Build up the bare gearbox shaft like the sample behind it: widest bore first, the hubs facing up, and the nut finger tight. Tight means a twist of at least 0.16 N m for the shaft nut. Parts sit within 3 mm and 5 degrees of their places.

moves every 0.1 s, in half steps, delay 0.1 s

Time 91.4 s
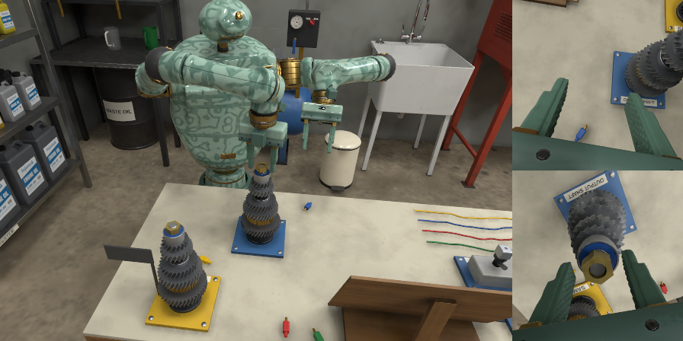C534 R505627435500600500595500470048e441571469 L543625454487577437402500521058e605591536

R500500500500500500460
R499500502500498500464
hold
R499500502500500500500
R499502502
R499506502500508500500
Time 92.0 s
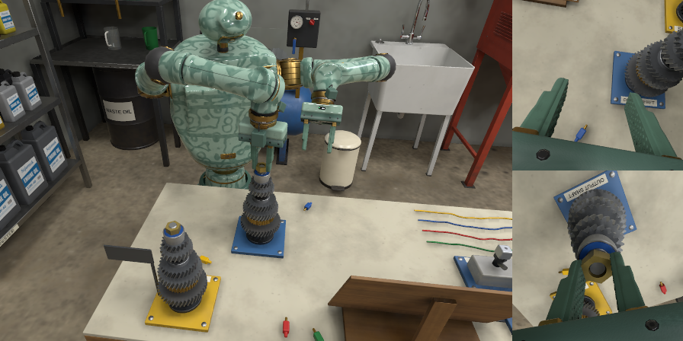C534 R505626435500600500596500471026e441571469 L543625454487577437402500521058e605591536

R499506502500546500500
R500506500500588500500
R500506500501606498500
R500506500499610497500
R500506500499612497500e499494502
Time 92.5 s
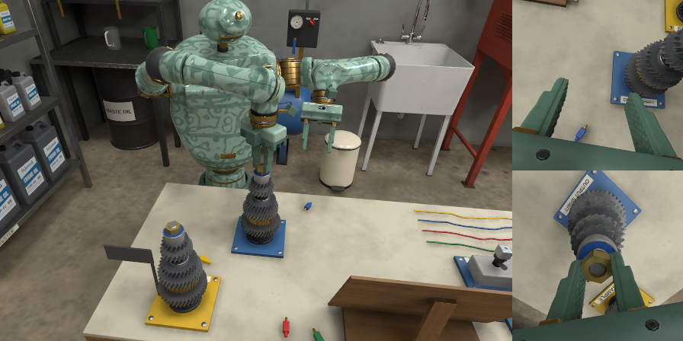C534 R505626435499600500567500426026e441571469 L543625454487577437402500521058e605591536

R500506500499612497500
R500504500498610499500
R500504500498610499500
R500504500498612499500
R500504500498612499500
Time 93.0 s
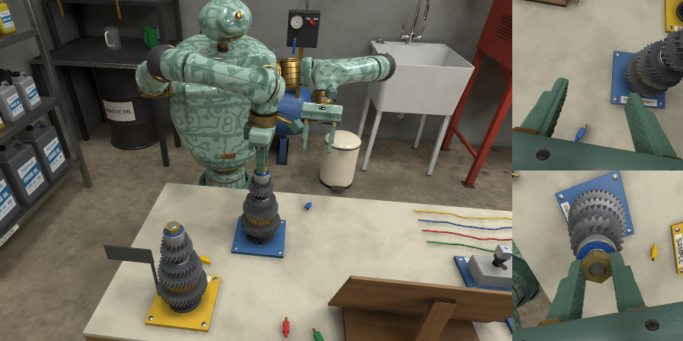C534 R505627435499600501470500405026e442570470 L543625454487577437402500521058e605591536

R500504500497610498500
R500504500497610498500
R500502500498612499500
R500502500498612499500e503492506
R500502500498610499500
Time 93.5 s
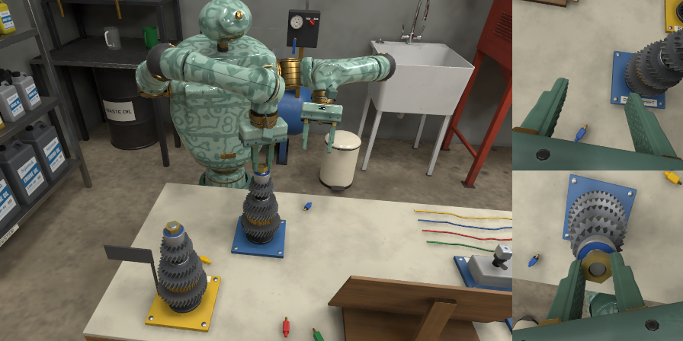C534 R505627435500600500402500478026e442569470 L543625454487577437402500521058e605591536

R500502500498610499500
R500502500498612499500
R500502500498612499500
R500502500498610499500
R500502500497610498500
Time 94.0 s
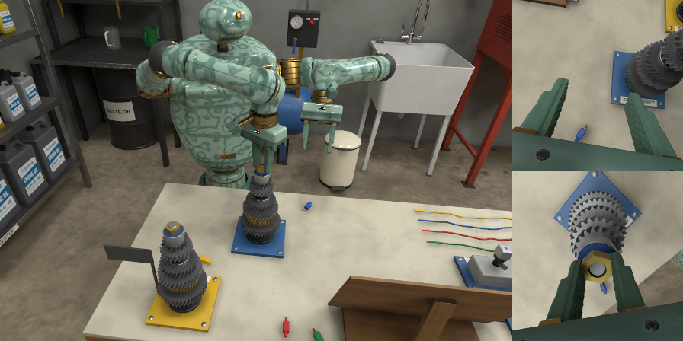C534 R505627435499600501432499573026e443568471 L543625454487577437402500521058e605591536

R500502500497610498500
R500502500498610499500
R500502500498610499500
R500502500498606499500
R500500500498580499500
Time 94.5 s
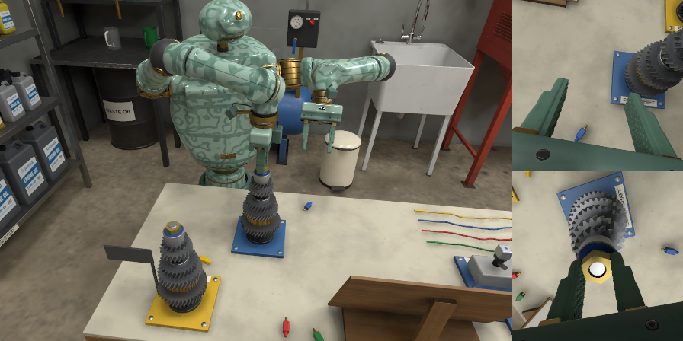C534 R505627435500600501528499596026e444567472 L543625454487577437402500521058e605591536

R500500500498548499500
R500500500498522499500
hold
hold
R500500500498500499511
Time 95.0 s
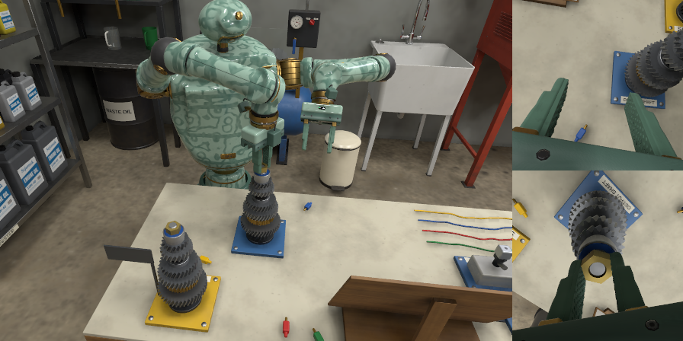C534 R505627435499600501565500576026e444566473 L543625454487577437402500521058e605591536

hold
hold
hold
R499500502500492500500
R499500502500454500500
